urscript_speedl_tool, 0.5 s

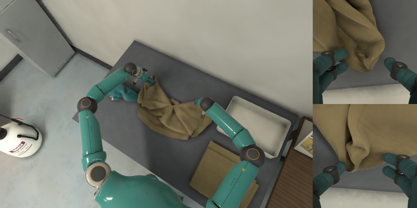R 178 1120 466, 10 91 41, -97 0 25, 56, tips 0 -38 145, 12 35 147, -12 35 147. L -154 1112 649, 34 91 25, -60 0 80, 55, tips 0 39 146, 12 -34 147, -12 -34 147. Base. Camera 1170, -9 92 39, 99 10 0

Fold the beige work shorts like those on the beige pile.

speedl(in_tool([-0.007, -0.001, -0.023, 0.00, 0.00, 0.00]), a=5) # right
rq_move(96) # right
set_thumb([0.000, -0.023, 0.000]) # right
set_index([0.000, 0.026, 0.001]) # right
set_middle([0.000, 0.023, 0.000]) # right
speedl(in_tool([-0.008, 0.000, -0.025, 0.00, 0.00, 0.00]), a=5) # left
rq_move(95) # left
set_thumb([0.000, 0.024, 0.000]) # left
set_index([0.000, -0.024, 0.001]) # left
set_middle([0.000, -0.025, 0.001]) # left
set_base([0.000, 0.000, 0.000])
